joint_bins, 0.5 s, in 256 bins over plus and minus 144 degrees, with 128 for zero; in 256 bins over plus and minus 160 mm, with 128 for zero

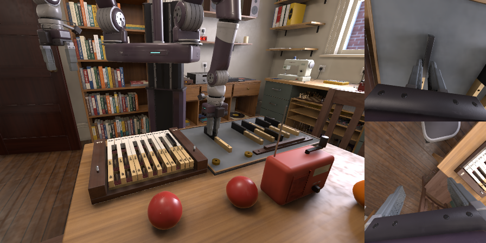R joints 6 19 12 129 0 20 -6, 347 -220 296, 0 0 -100, 0 100 0, 94. L joints 48 30 83 76 -1 -9 -9, 195 339 42, 0 -1 -100, -62 78 0, 17. Torso joints 821. Base. Camera 861 391 341, -90 -25 -36, -27 96 1

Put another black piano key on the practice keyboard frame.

128 128 128 128 128 128 128 255 128 128 128 128 128 128 128 1 128 128 128 128
